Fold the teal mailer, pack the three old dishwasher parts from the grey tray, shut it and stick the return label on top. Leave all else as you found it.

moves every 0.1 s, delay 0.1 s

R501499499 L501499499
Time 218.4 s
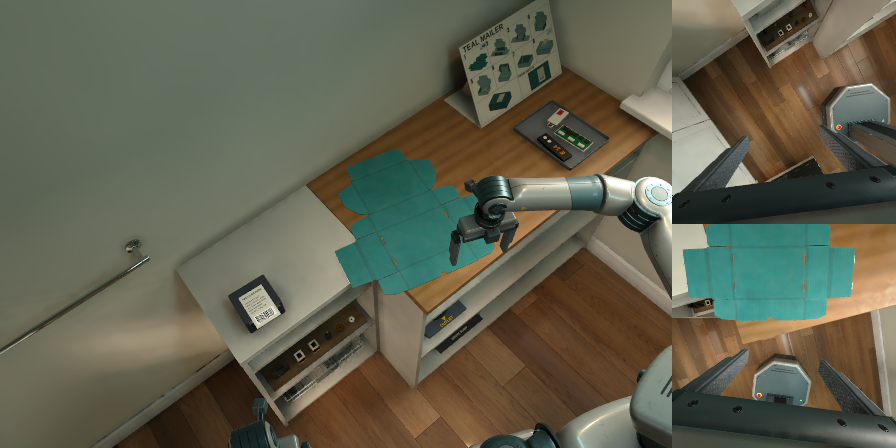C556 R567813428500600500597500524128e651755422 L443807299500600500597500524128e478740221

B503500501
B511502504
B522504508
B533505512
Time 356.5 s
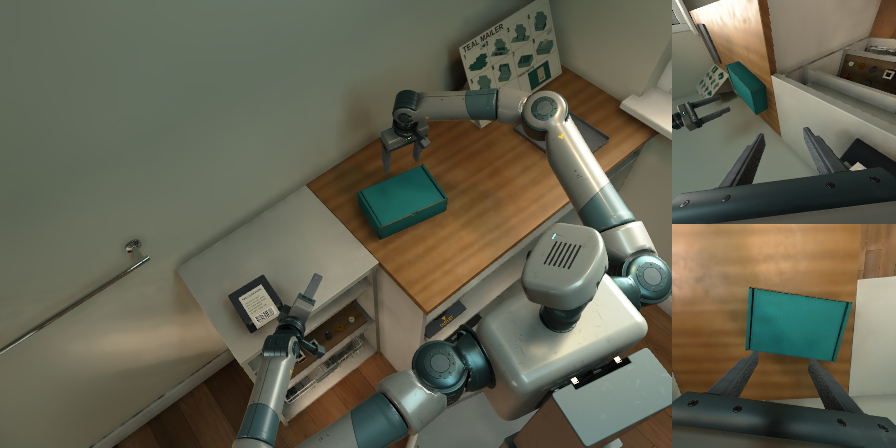C556 R523822515496599510408500460090e605741480 L453828416520550584461583461070e439771277

L470499476502491479500
L462500469502489473500
L455500463503487467500e527538472
L448502458503487467500e526539476
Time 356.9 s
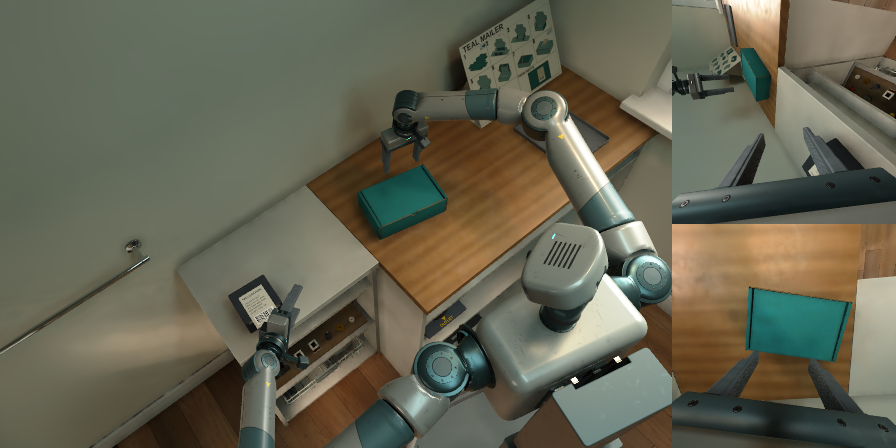C556 R523822515496599510409500460090e605741480 L441828407523543587490590458070e447779267

L442505456503489469500e519534485
L446507461502492476500e510524494
L455507468502495484500e503517501
L471505480501497491500
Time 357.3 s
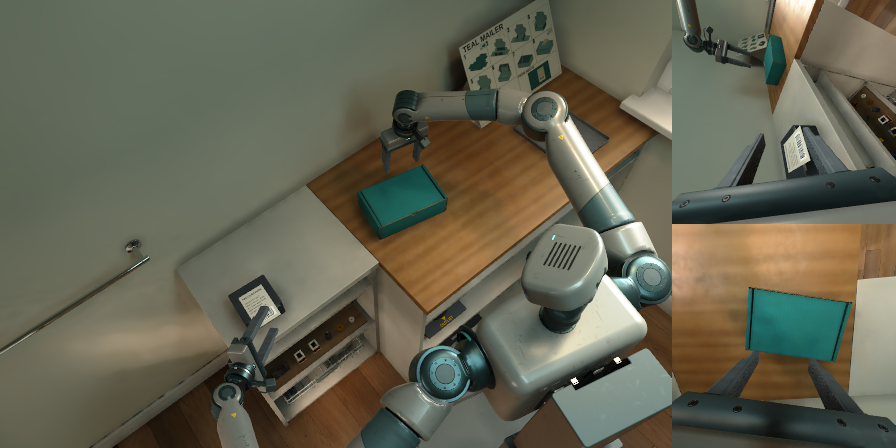C556 R523822515496599510408500460090e605742480 L423831394525533591521590461070e452788263

hold
hold
hold
hold
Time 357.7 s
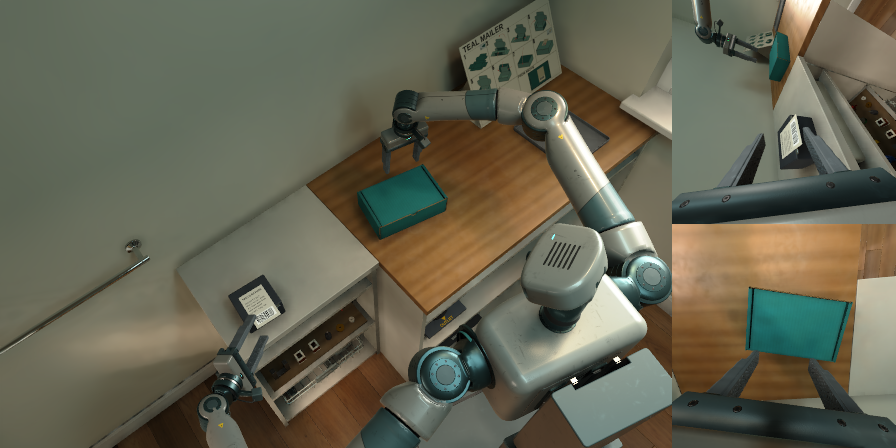C556 R523822515496599510408500460090e605741480 L419832392525532591525589462070e452789264

hold
hold
hold
R501499500
L502498500
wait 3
L502510502507500505460
L503522506514501509500
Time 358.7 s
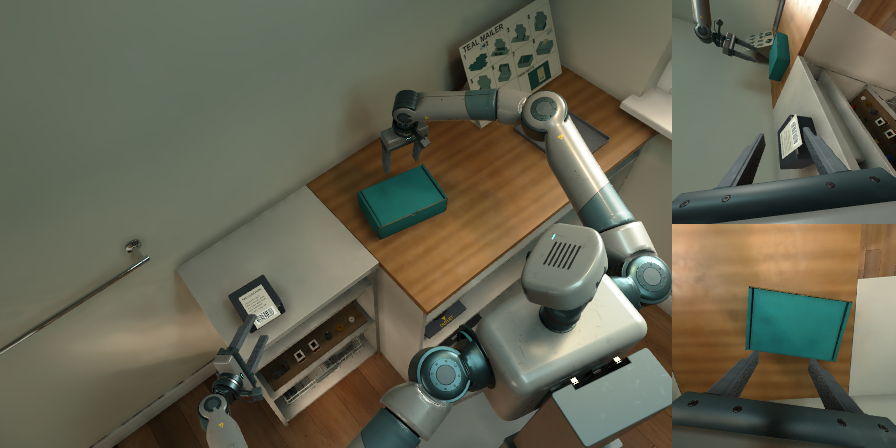C556 R523822515496599510408500460090e605742480 L419832392525531592524590463055e452790264

L504529512518501512500
L506528519517501512500
L507520524512500509500e506549517
L508512524508500505500e506543517
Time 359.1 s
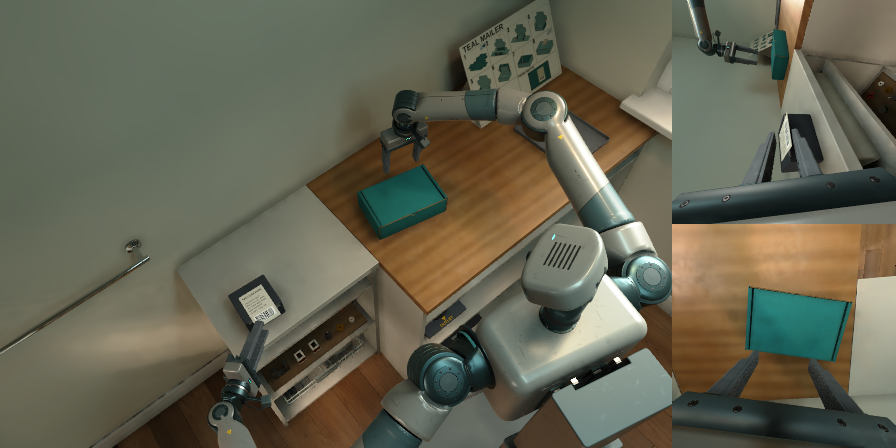C556 R522822515496599510409500460090e605742480 L420841397523517596513597480030e455808267

L506505518e505530513
Le503517508
L502499503500500501500
hold
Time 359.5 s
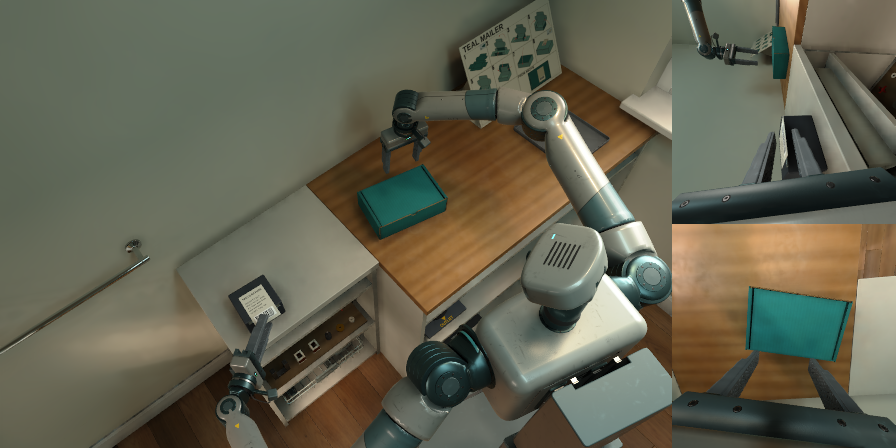C556 R523822515496599510408500460090e605741480 L421843402523514596511598484030e457815270

hold
hold
R502499500500500500460 L501499500500500500470
R502499500500500500460
R502499499500500500460
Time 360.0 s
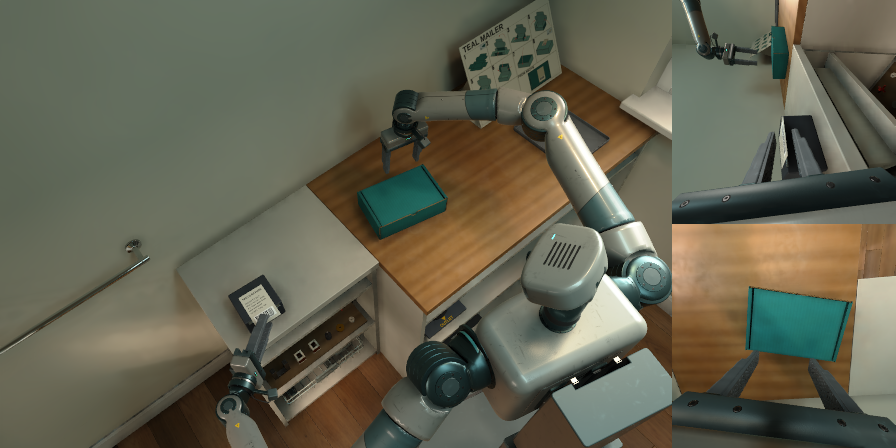C556 R523822515496599510408500460090e605742480 L421843402523514596510598483006e457815270

R501499499
hold
L502503499
R501499500500500500474
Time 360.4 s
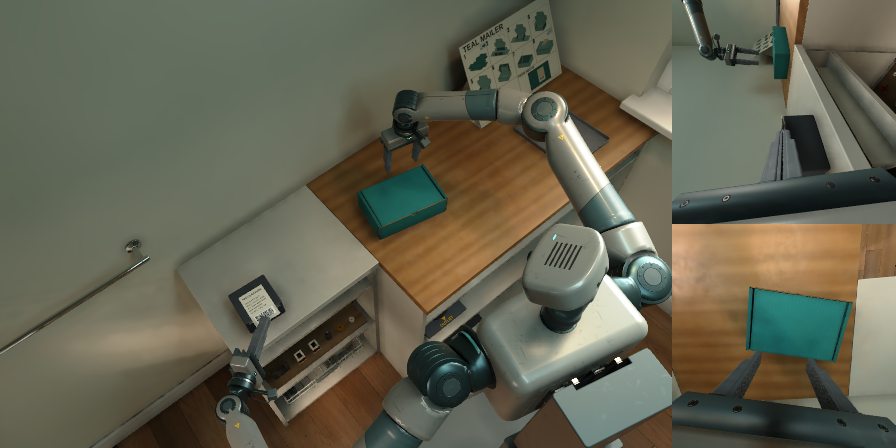C556 R523822515496599510408500460052e605742480 L421842402523513597510598485000e457816271

hold
hold
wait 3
L502496498
L503483497
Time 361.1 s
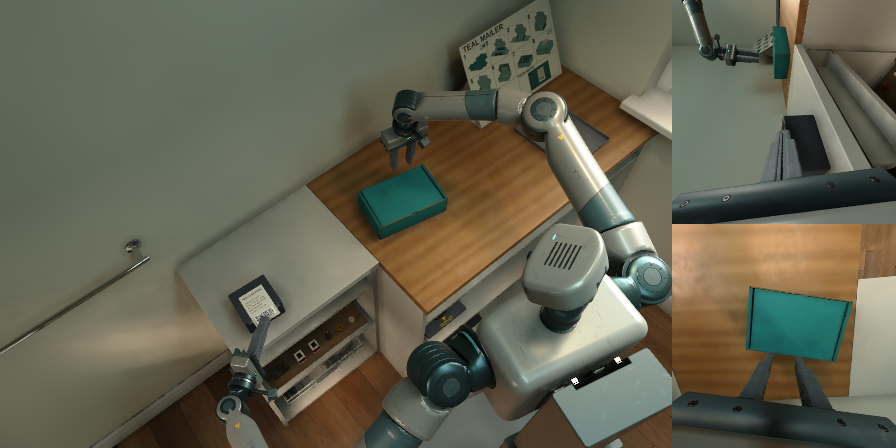C556 R523822515496599510408500460040e605742480 L421842402523513597510598485000e457816270

R501499499 L506468498
L512455502
L523458517500501500500e490478498
L537471539500503500500e481485512
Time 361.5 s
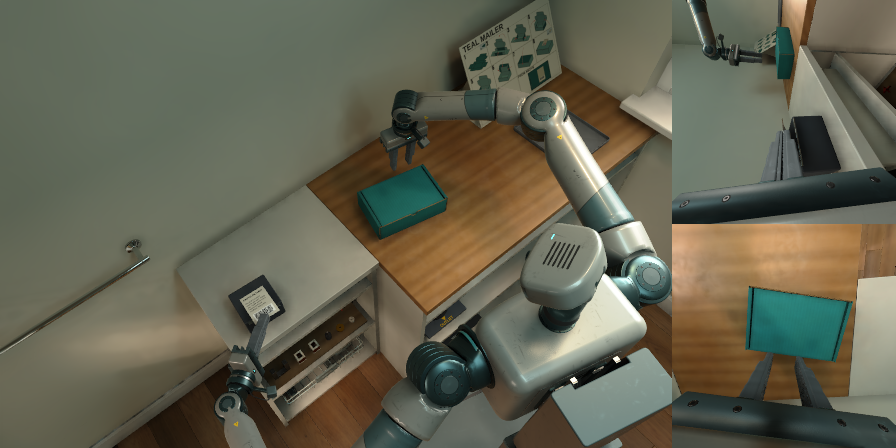C556 R523822515496599510408501460040e605742480 L422834402522514596510598483000e456810268

L542486548e477492521
L537493543500503500500e477490521
L529496532e475477519
L523497524501502500500e470460520
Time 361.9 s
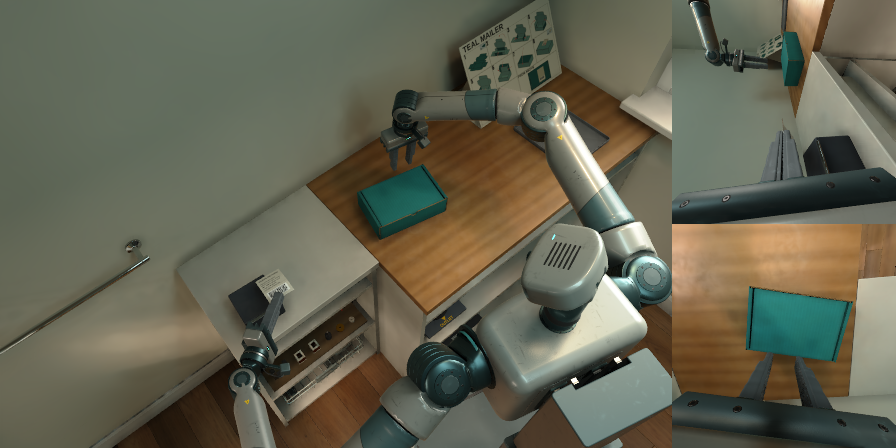C556 R523822516496599509408501460040e605742480 L435827416525514596510598483000e448804273

L521499522e467451523
L519500522500501500500e468453527
L519501524499501500500e470459531
L522500527499502500500e470462538
